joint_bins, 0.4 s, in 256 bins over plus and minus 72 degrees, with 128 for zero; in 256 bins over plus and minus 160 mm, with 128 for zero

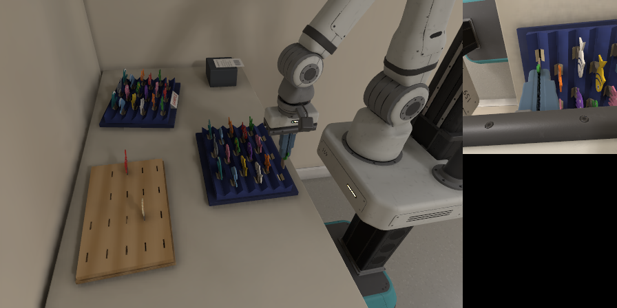R joints -8 3 143 0 37 -82, 345 38 122, -5 0 -100, 100 -1 -5, 2. Torso joints 503. Base. Camera 621 550 590, -20 -73 -65, -97 22 6

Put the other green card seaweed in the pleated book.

128 138 131 128 115 128 0 128 128 128 128
